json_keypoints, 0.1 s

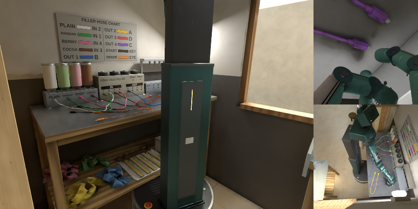R 495 -233 61, 37 22 -91, 78 46 42, 34, tips 0 29 106, 20 12 152, -20 12 153. Base. Camera -889 458 298, 90 -35 -25, -36 -93 1
{"arm": {"points": [450.8, -258.7, 169.6, 473.6, -245.2, 49.4, 515.8, -220.5, 72.4], "thumb": [0.0, 29.3, 105.9], "index": [20.0, 11.5, 151.9], "middle": [-20.5, 11.8, 152.6]}, "base": [0.0, 0.0, 0.000]}

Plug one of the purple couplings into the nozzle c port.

{"arm": {"points": [449.8, -259.3, 164.8, 472.5, -246.0, 44.6, 515.0, -221.2, 67.7], "thumb": [0.0, 29.2, 106.0], "index": [20.2, 11.7, 152.0], "middle": [-20.8, 12.0, 151.9]}, "base": [0.1, 0.0, 0.000]}
